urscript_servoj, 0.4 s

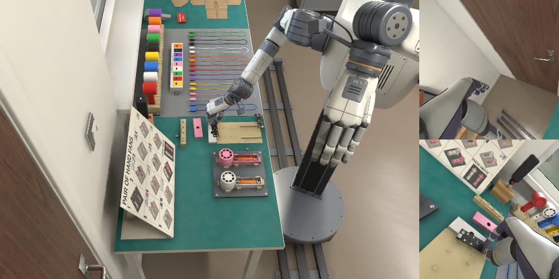R joints -59 16 21 107 -18 -35 80, 106 -501 30, 1 -4 -100, 50 -86 4, 0, tips 15 36 125, 16 59 126, 7 44 67, -10 40 59, -21 40 54. L joints 126 -3 -83 50 -95 95 -128, 597 -68 758, 0 0 -100, -100 0 0, 96, tips 15 12 123, 21 -106 124, 4 -106 125, -13 -107 122, -28 -104 102. Torso joints 862. Base. Camera 1110 -102 1342, -55 -23 -80, -41 91 2
servoj([-1.0303, 0.2822, 0.3578, 1.8651, -0.3113, -0.6032, 1.3913]) # right
rq_move(255) # right
set_thumb([0.015, 0.036, 0.125]) # right
set_index([0.016, 0.059, 0.126]) # right
set_middle([0.007, 0.044, 0.067]) # right
set_ring([-0.010, 0.040, 0.059]) # right
set_little([-0.021, 0.040, 0.054]) # right
servoj([2.2064, -0.0517, -1.4465, 0.8680, -1.6595, 1.6593, -2.2262]) # left
rq_move(0) # left
set_thumb([0.015, 0.012, 0.123]) # left
set_index([0.021, -0.106, 0.124]) # left
set_middle([0.004, -0.106, 0.125]) # left
set_ring([-0.013, -0.107, 0.122]) # left
set_little([-0.028, -0.104, 0.102]) # left
set_torso([0.862])
set_base([0.000, 0.000, 0.0000])

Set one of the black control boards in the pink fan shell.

servoj([-1.1502, 0.3536, 0.3791, 1.9756, -0.2589, -0.5922, 1.3831]) # right
set_thumb([0.016, 0.046, 0.122]) # right
set_index([0.018, 0.049, 0.123]) # right
set_middle([0.007, 0.044, 0.064]) # right
set_ring([-0.010, 0.041, 0.057]) # right
set_little([-0.021, 0.041, 0.052]) # right
set_base([0.000, 0.000, 0.0001])
